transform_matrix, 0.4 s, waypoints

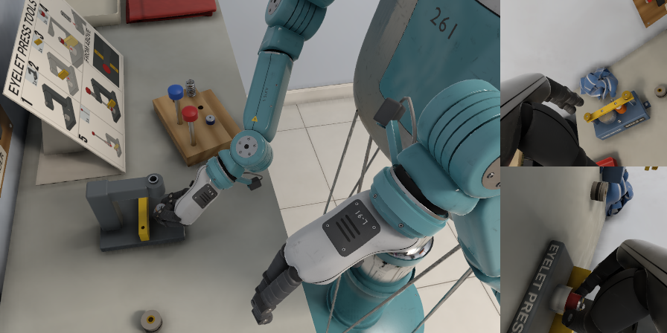R 478 -212 48, 57 -58 -59, 72 70 1, 9, tips 16 29 124, 16 61 126, 6 45 63. L 389 129 340, 0 0 -100, -100 0 0, 96, tips 15 12 123, 21 -106 124, 4 -106 125. Base. Camera 535 249 761, -29 -54 -79, -90 44 3
right matrix: -0.403 0.718 0.567 0.478 0.426 0.695 -0.579 -0.212 -0.810 0.008 -0.586 0.048; gripper: 0.009; thumb: 0.016 0.029 0.124; index: 0.016 0.061 0.126; middle: 0.006 0.045 0.063
left matrix: 0.000 -1.000 0.000 0.389 -1.000 0.000 0.000 0.129 0.000 0.000 -1.000 0.340; gripper: 0.096; thumb: 0.015 0.012 0.123; index: 0.021 -0.106 0.124; middle: 0.004 -0.106 0.125
base: 0.000 0.000 0.000

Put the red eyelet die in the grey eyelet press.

right matrix: -0.404 0.718 0.567 0.478 0.426 0.696 -0.579 -0.212 -0.810 0.008 -0.587 0.048; gripper: 0.021; thumb: 0.015 0.022 0.124; index: 0.015 0.072 0.125; middle: 0.006 0.044 0.068
